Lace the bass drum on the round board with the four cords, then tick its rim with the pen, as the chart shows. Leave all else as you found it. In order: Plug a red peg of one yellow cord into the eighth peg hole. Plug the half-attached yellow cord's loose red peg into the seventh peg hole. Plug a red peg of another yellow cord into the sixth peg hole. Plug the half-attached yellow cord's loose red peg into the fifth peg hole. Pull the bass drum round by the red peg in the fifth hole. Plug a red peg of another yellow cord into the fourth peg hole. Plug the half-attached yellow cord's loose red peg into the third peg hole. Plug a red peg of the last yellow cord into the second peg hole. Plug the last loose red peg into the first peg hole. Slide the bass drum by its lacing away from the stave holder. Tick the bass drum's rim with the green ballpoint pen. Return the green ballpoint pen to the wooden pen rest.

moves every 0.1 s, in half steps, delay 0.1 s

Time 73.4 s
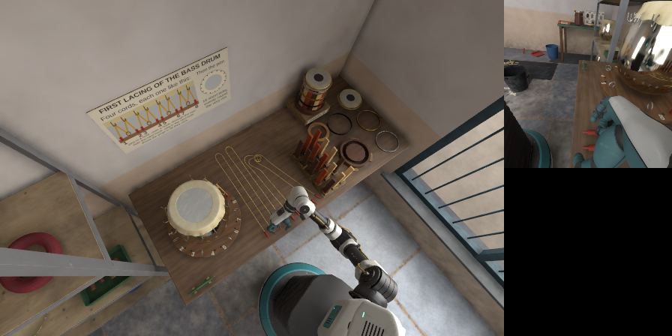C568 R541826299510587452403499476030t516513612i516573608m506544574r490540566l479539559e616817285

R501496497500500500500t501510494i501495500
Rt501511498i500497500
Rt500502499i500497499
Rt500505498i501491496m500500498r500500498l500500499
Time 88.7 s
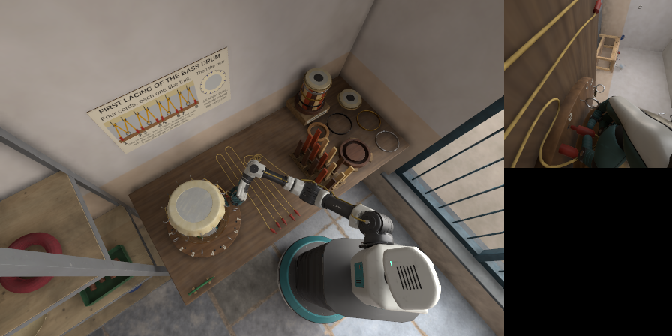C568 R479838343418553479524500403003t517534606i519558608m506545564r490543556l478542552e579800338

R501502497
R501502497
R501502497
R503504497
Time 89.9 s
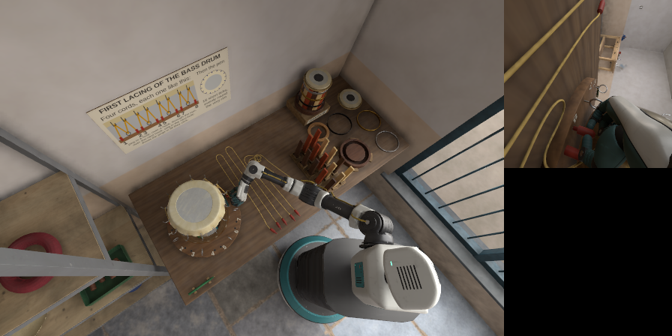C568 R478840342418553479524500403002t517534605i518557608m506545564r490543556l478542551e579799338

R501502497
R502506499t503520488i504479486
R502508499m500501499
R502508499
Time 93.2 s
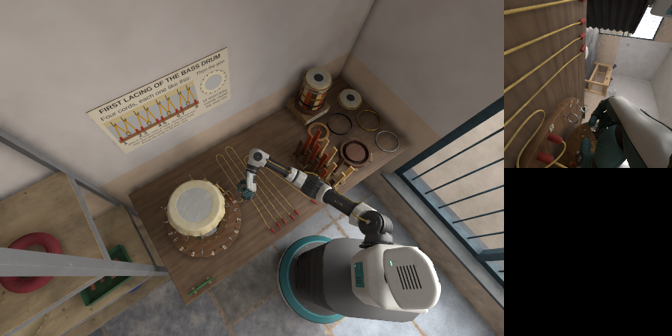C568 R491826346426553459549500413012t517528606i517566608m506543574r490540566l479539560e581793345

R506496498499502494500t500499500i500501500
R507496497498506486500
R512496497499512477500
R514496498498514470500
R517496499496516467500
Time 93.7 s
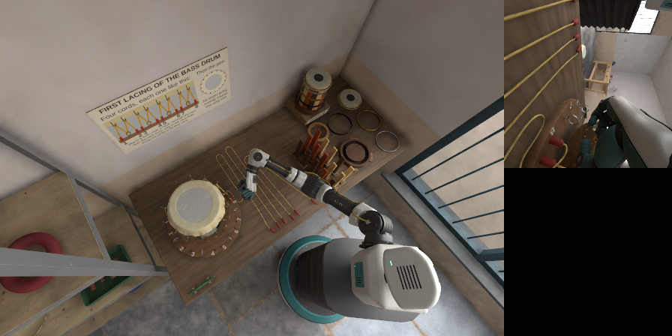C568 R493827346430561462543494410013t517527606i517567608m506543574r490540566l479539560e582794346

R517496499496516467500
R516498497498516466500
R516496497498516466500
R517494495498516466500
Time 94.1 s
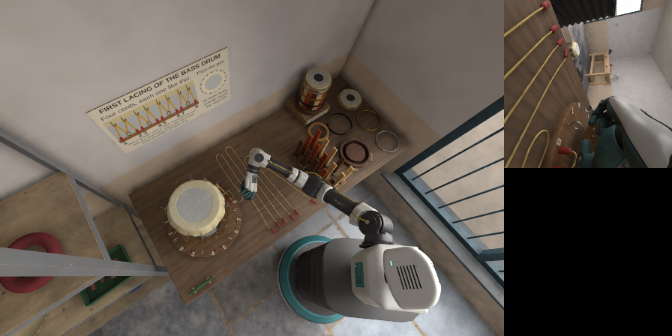C568 R496827347443576468530483406013t517527606i517567608m506543574r490540566l479539560e582795346

R520496496498518466500
R520496496498518466500
R520498496498518466500
R519496494496518467500
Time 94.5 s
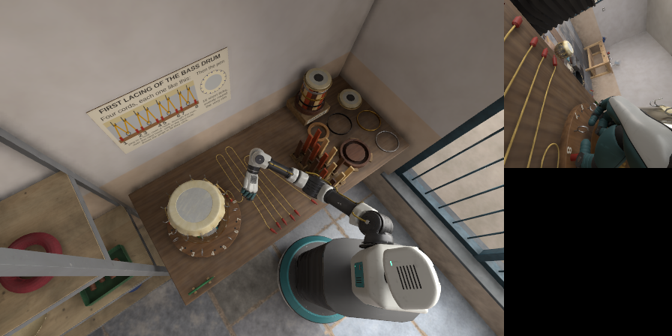C568 R501828347459587473513476404013t517527606i517567608m506543574r490540566l479539560e583795346

R519496494497518468500
R517496495500514474500
R512496497501510482500
R507496497500506489500
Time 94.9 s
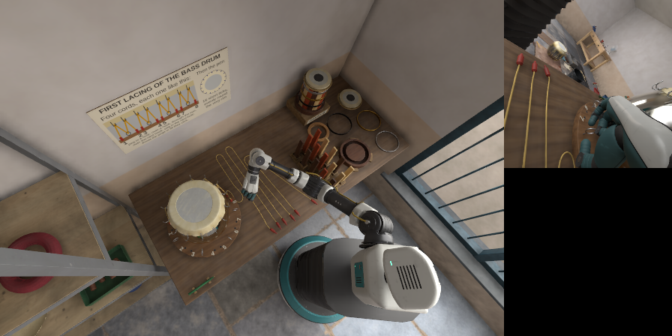C568 R504828346475594476497474403013t517527606i517567608m506543574r490540566l479539560e584796346

hold
hold
hold
B496502503
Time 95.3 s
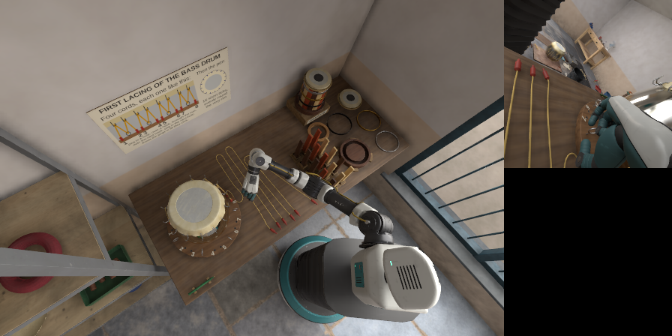C568 R505828346478595476494474404013t517527606i517567608m506543574r490540566l479539560e583796346

B486507510
B472514520
B459520530
B451524535
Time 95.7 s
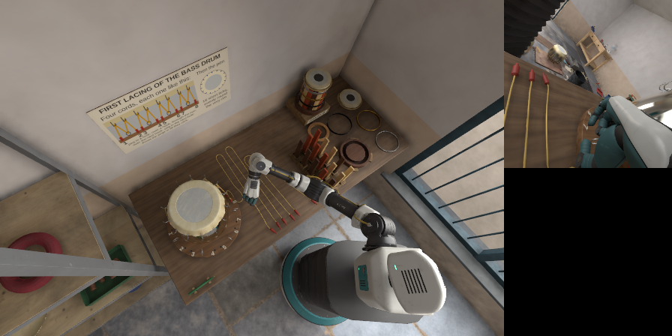C568 R509828334479594474500474403013t517527606i517567608m506543574r490540566l479539560e589796338

B450524536
B454522533
B464517526
B479511516
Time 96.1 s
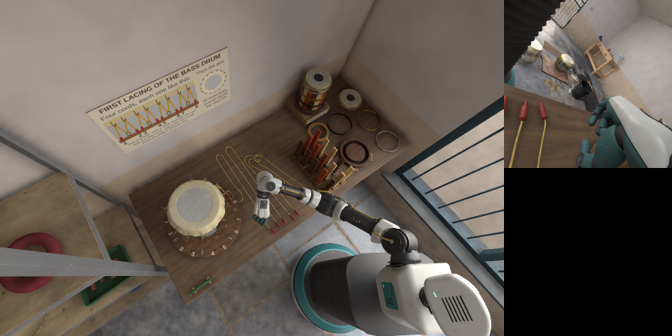C568 R521827311481594473509474404013t517527606i517567608m506543574r490540566l479539560e597796322

hold
hold
hold
hold
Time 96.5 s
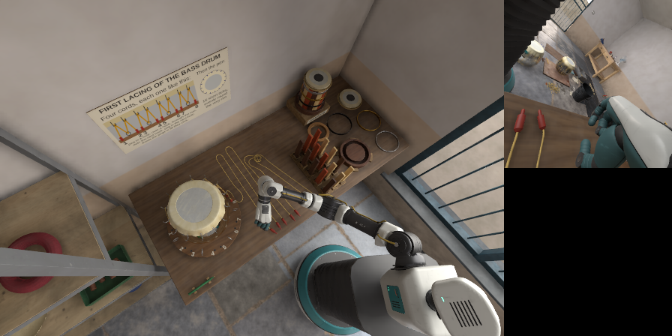C568 R520829309482594473510474404013t517527606i517567608m506543574r490540566l479539560e598796320

hold
hold
hold
hold
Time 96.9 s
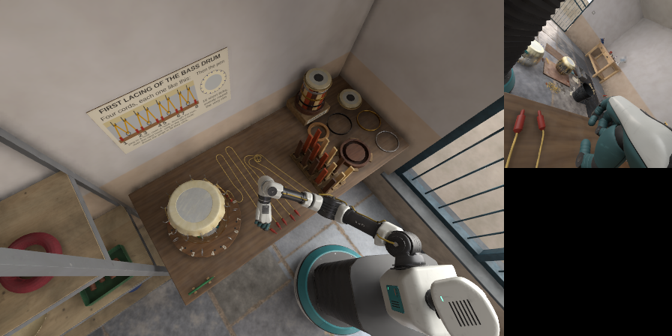C568 R521828309482594473510474404013t517527606i517567608m506543574r490540566l479539560e598796321

hold
hold
R507496497500506496500
R512500497502510488500
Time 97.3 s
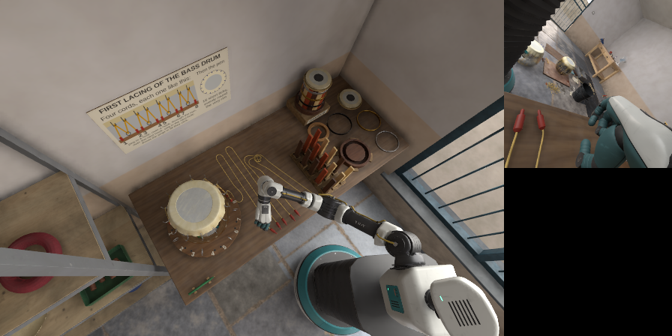C568 R521828309482595473508474404013t517527606i517567608m506543574r490540566l479539560e599796321

R516502497502518480500
R518504497503522472500
R520504496503526471500
R520504496503526471500
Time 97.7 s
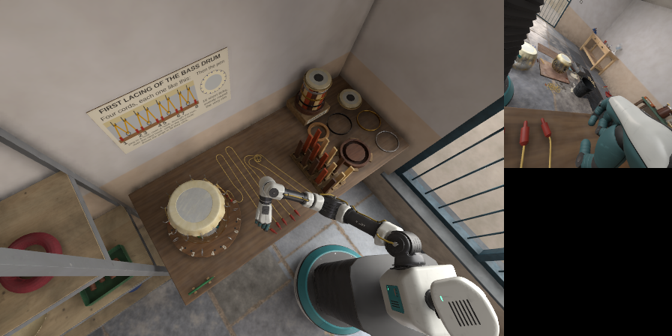C568 R524829309495597476490476404013t517527606i517567608m506543574r490540566l479539560e601798322

R522504495504526470500
R522502495504526470500
R522504495503526471500
R521504498503526472500
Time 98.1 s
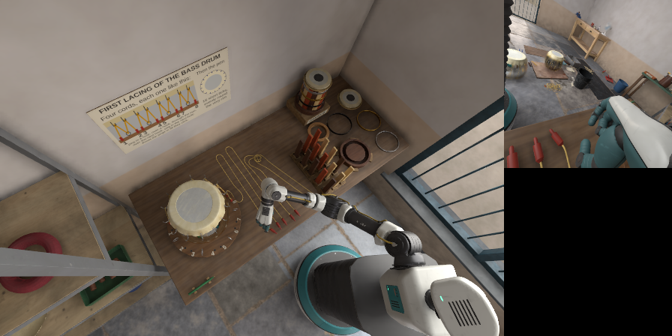C568 R529831308512597478468483407013t517527606i517567608m506543574r490540566l479539560e604799322

R523504497503526471500
R523506497503526471500
R523508497503526472500
R522512495504524474500
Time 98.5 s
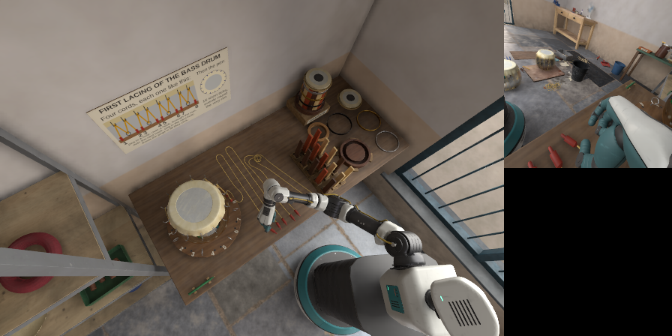C568 R534833308527593476448493415013t517527606i517567608m506543574r490540566l479539560e607801323

R515526495503518481500
R509542496502510488500
R506544498
R504536498
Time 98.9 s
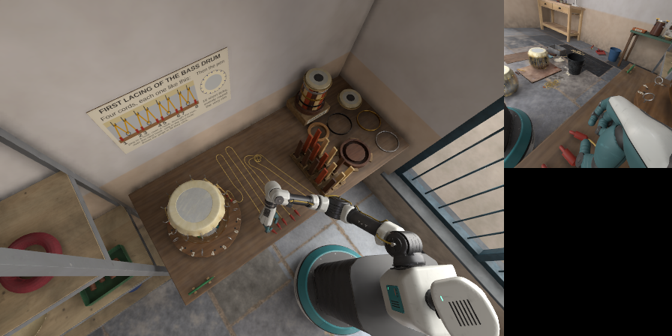C568 R536840307534590475441500420013t517527606i517567608m506543574r490540566l479539560e609804322

R502520499501500502500
hold
hold
hold
hold
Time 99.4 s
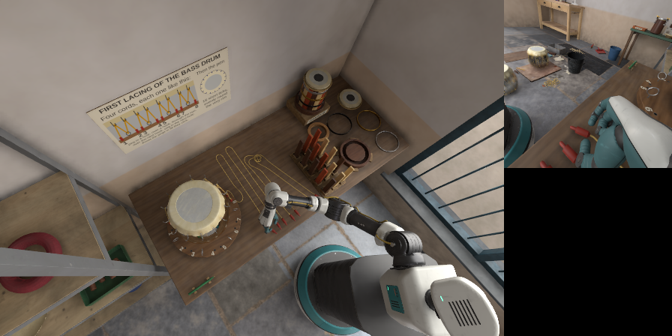C568 R536843307534591475441500420013t517527606i517567608m506543574r490540566l479539560e609804321

hold
R500500496500498500500
R499504494500496500500
R498506490500494500500
R500506489500494500500
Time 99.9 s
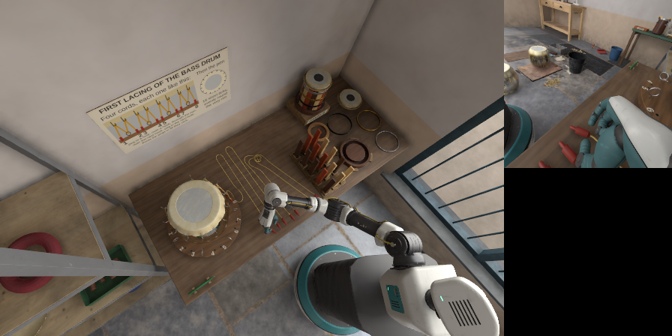C568 R536845307534591476442500418013t517527606i517567608m506543574r490540566l479539560e607805319

R500506489500494500500
R499506492500494500500
R499506492500494500500
R499506492500494500500
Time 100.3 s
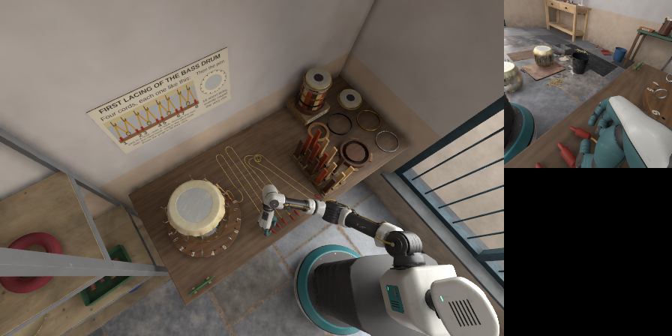C568 R535847305536590477446500416013t517527606i517567608m506543574r490540566l479539560e605805316

R499506494
R499506494500496500500
R502508495
R503508497
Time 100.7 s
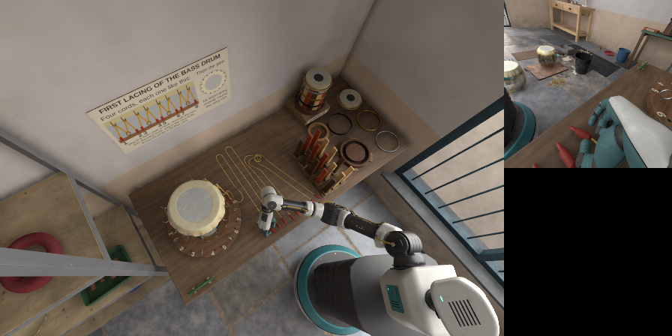C568 R535849304537590478448500414013t517527606i517567608m506543574r490540566l479539560e603805314

R502508499
R502508499
R502508499
R502508499
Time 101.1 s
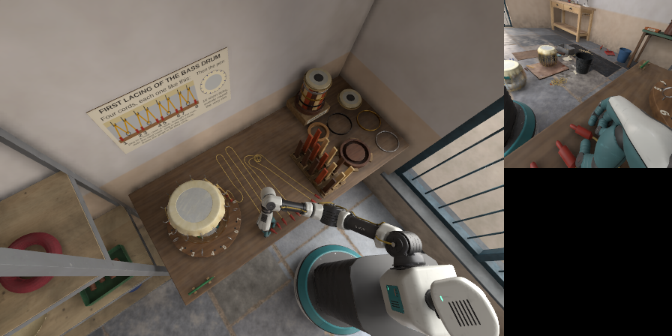C568 R535851304537590478448500414013t517527606i517567608m506543574r490540566l479539560e603806314

R501504497
R501502497
hold
R504500498
hold
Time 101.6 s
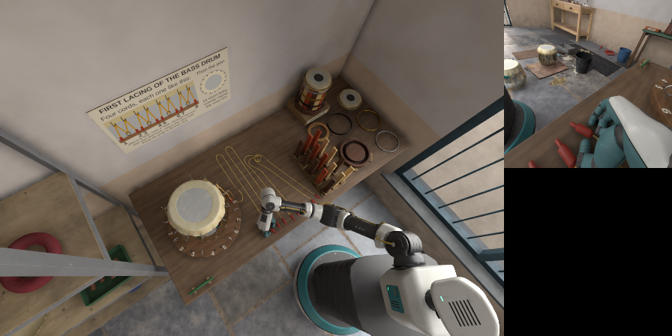C568 R535852304536590478448500414013t518527606i517567608m506543574r490540566l479539560e603806313

hold
Rt500505500i500495500
hold
Ri501495500
Ri501495500
Ri501495500
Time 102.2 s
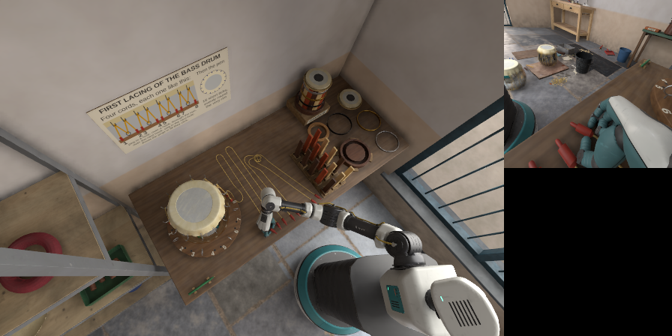C568 R535852304536590478448500414006t518532606i518561608m506543574r490540566l479539560e603806313

Rt499501500i500495500
Rt499503500i500495500
Rt500501499i500498499
Rt501505498i501496497m500500498r500500497l500500498
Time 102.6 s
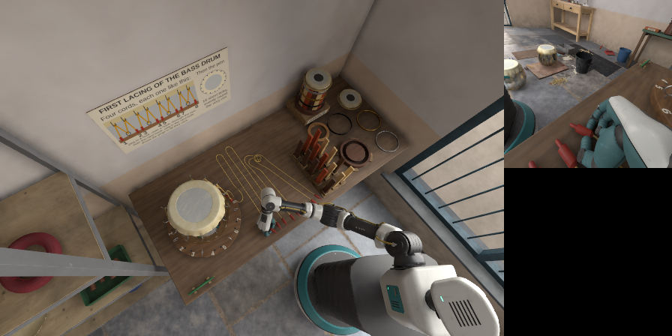C568 R535852304536590478448500414003t518532606i518558608m506543574r490540566l479539560e603806313

Rt501508496i502493495m500500497l501500497
Rm500500497r500500497
Rt500508496i501491496m500500497r500500497l501501497
Rt500508497m500500497r500500497
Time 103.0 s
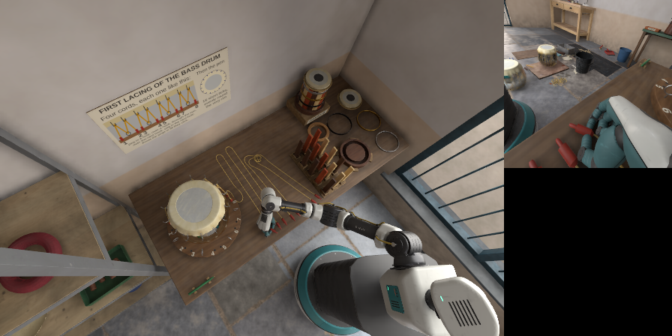C568 R535853304536590478448500414002t518534605i519558607m506543570r490540562l479540556e603806313

Rt500507498i501492497m500500497l500500498
Rt501508497i502492496m500500497r500500497l500500498
Rm500500497l500500498
Rm500500497r500501497l500501498
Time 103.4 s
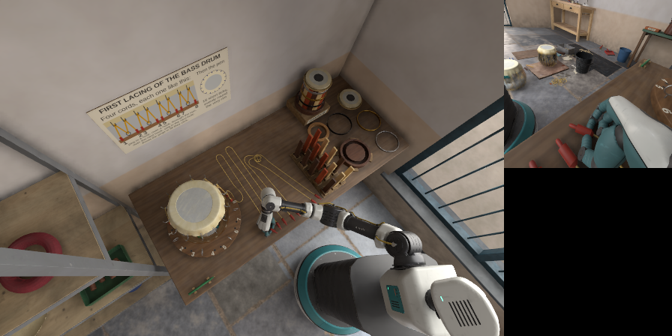C568 R535853304536590478448500414001t518534606i519557607m506543567r490540559l479540553e603806313

Ri501491496m500500497l500501498
hold
R503494497
R503486497m500501499r499501499l500501499
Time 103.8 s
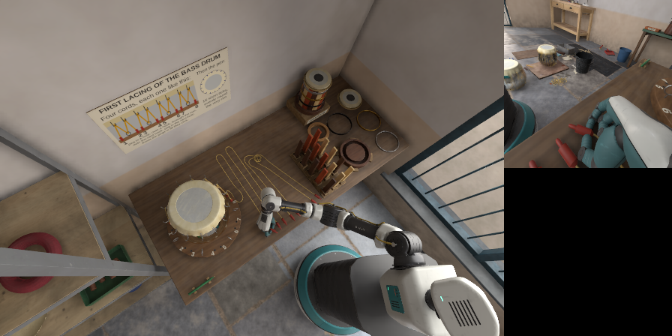C568 R535852304536590478448500414001t518534606i520557608m506543564r490541557l478541552e603806313

R502474499t501507497i500492496
R502462499t501504498i500495497r500501499
R502452499t501503499i500496498r500502499
R502450499r500501500
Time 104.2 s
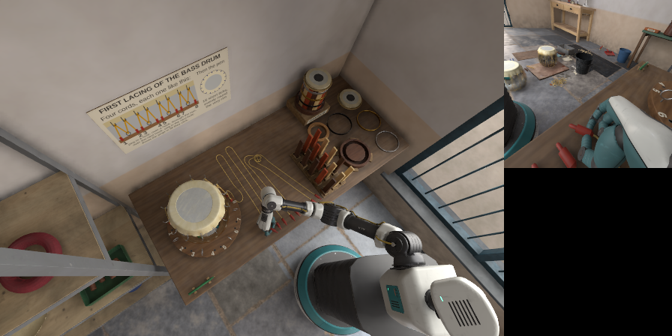C568 R535846304536590478448500414002t518534606i518558608m506544563r490542556l478542551e604805315

R501456497
R501470497t500503498
hold
R504492498
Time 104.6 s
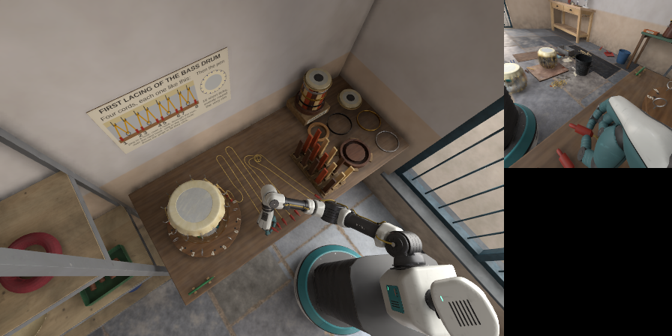C568 R535840304536590478448500414003t518534606i518558608m506544563r490543556l478542551e604804317

hold
hold
R493494505503506501500
R484488513504516505500
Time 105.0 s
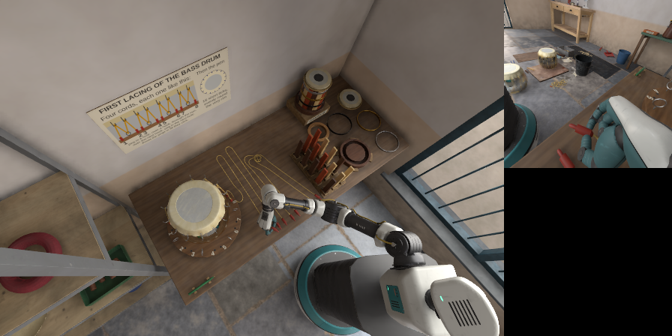C568 R534840305536591478447500415003t518534606i518558608m506544563r490543556l478542551e604804317

R475484524505526507500
R472486532506532508500
R469490540507536510500
R470494541507538512500
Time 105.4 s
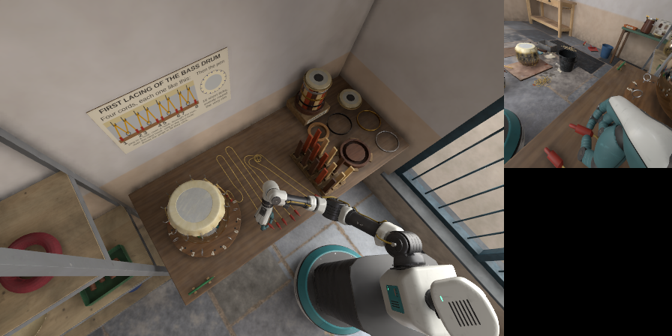C568 R528838311526593475431500428003t518534606i518558608m506544563r490543556l478542551e607802322

R472496541507538512500t500504498i501495497
R473496538507536512500t500505498i501494497
R469494535509536511500t500506497i501493496
R468492536511536510500t501507496
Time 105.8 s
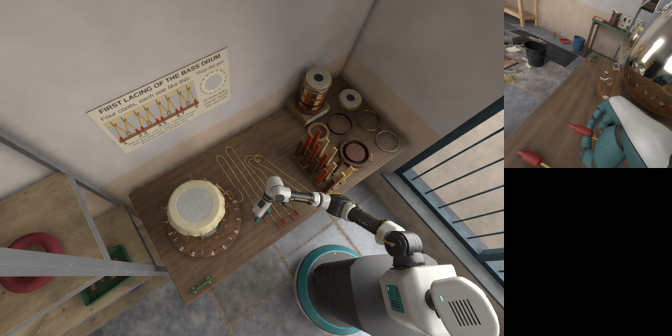C568 R521838319512596475414497448002t518534606i518557608m506544563r490543556l478542551e611802325

R466490543511536510500t501506497m500501500
R466486552512536508500t501507496
R467480560509536511500t501506498
R468472562503534516500t501507497
